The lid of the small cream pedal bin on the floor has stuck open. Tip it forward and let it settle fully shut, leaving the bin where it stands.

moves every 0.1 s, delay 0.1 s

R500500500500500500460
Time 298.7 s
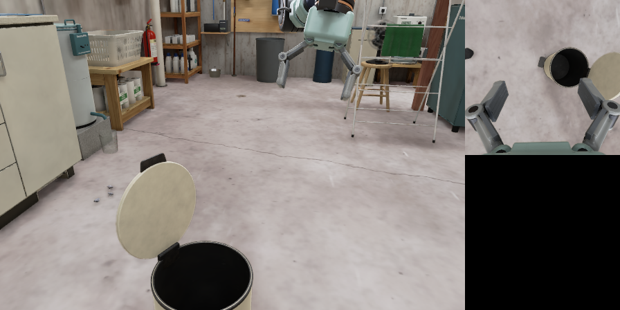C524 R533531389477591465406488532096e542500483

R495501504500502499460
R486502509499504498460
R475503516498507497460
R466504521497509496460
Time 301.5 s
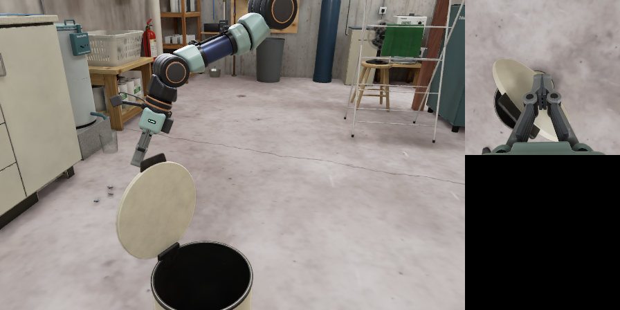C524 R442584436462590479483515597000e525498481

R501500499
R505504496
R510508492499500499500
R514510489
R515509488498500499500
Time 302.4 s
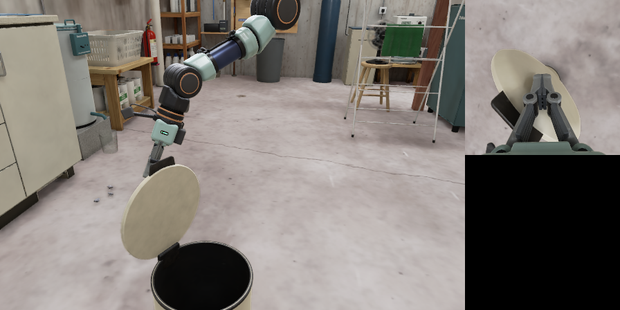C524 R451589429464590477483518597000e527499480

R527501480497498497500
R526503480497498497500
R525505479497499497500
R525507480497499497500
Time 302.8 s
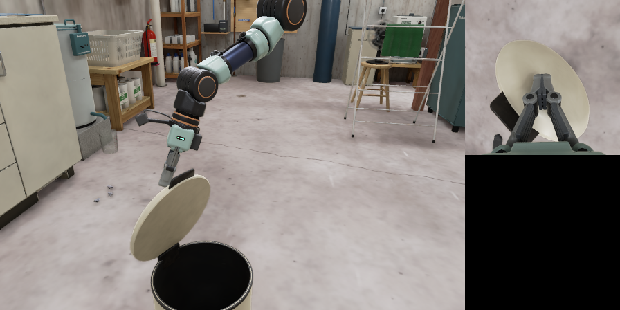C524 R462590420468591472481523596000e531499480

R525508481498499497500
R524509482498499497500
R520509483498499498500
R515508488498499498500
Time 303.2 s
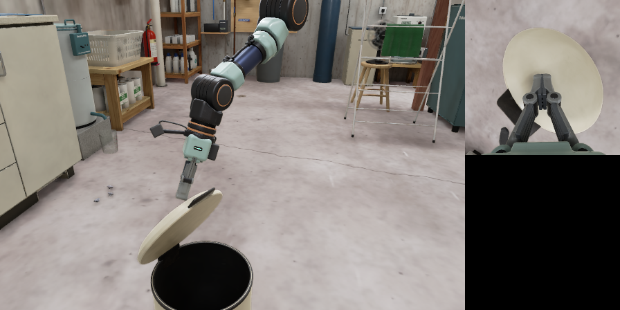C524 R473594412472591469481526595000e532499478

R508504494
R503502499
hold
hold
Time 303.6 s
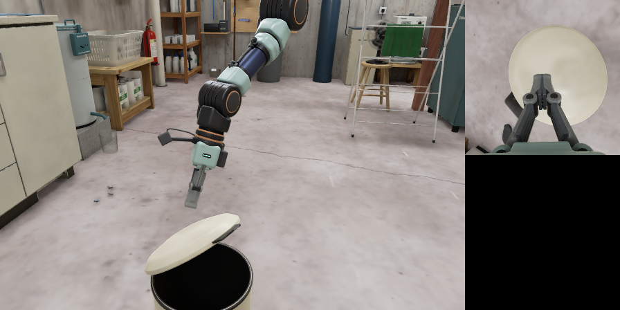C524 R477596408473591468481528594000e532499476

hold
hold
hold
hold
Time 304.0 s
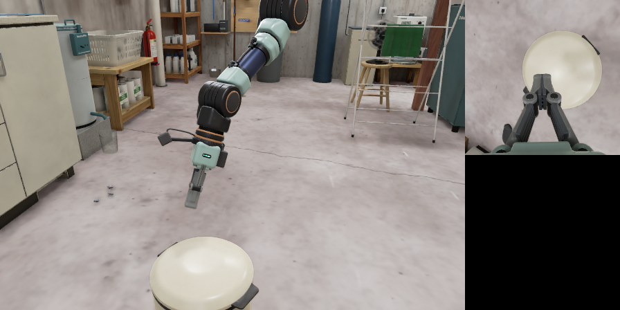C524 R477596408473591467481528594000e532499476

R501491501500500500540
R503481503500500500540
R505471505500500500540
R505464506500500500540
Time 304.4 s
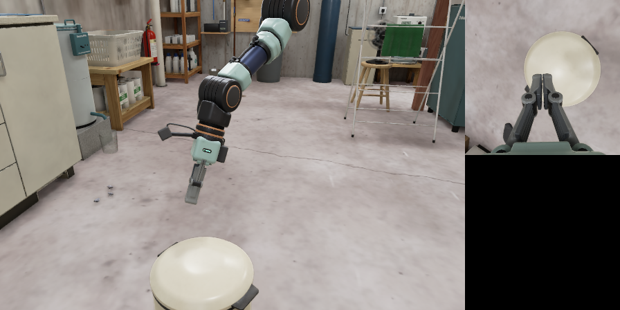C524 R478592409473591467481528594006e534500479

R505459507500500500540
R505459507500500500540
R505464506500500500540
R504471504500500500537
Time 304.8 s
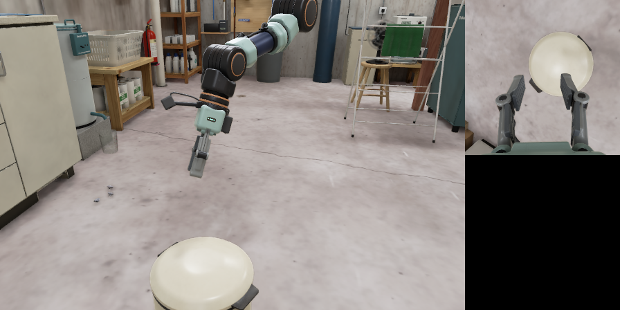C524 R480575412473591467481528594059e541501489

R503477503
R502484502
R501492501
hold
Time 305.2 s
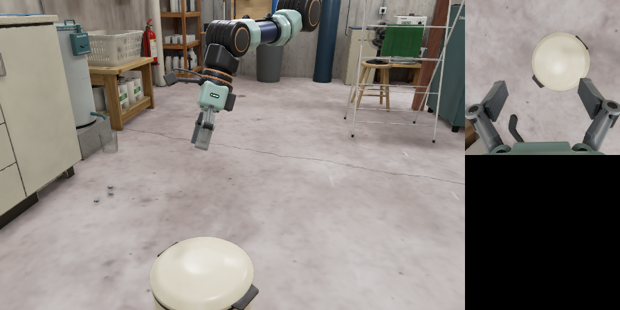C524 R482565414473591467481528594096e544501492

hold
R500500500
hold
hold
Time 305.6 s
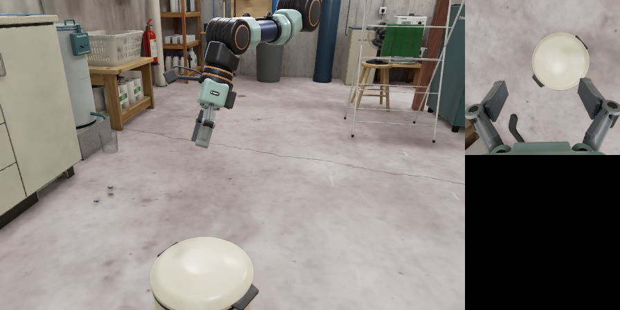C524 R482564414473591467481528594096e544501492

hold
hold
hold
hold
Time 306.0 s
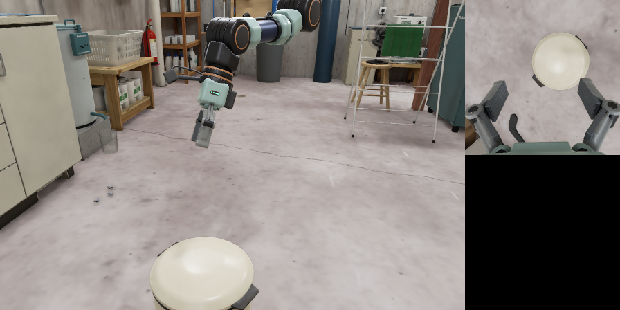C524 R482564414473591467481528594096e544501492

done
